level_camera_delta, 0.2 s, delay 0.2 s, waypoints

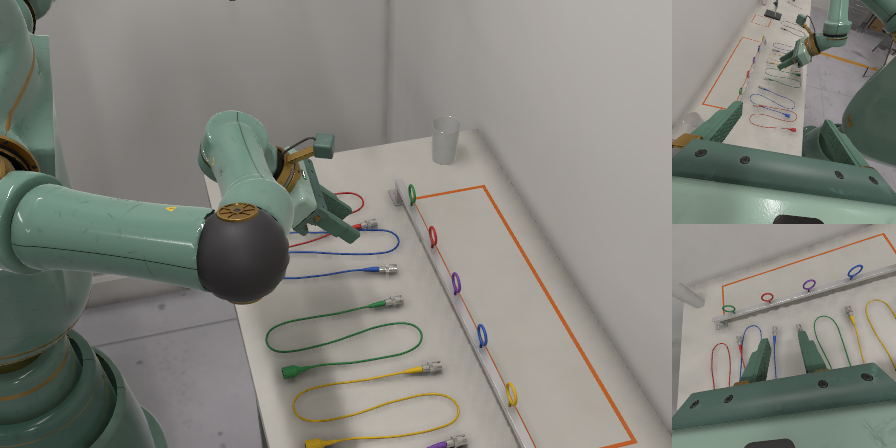R -2 846 950, 66 74 16, 21 3 -98, 39. L -108 662 1276, 21 57 -79, -97 -1 -26, 110. Camera 997, -1 67 75, 100 2 0

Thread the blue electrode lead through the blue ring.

R505532555498516503497 L500500500500500500500
